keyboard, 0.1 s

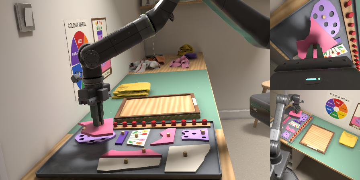R -155 326 983, -1 100 -1, 55 1 83, 11. Base. Camera 420, -2 23 97, 99 10 0

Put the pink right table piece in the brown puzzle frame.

> d14 w21 q4 x4
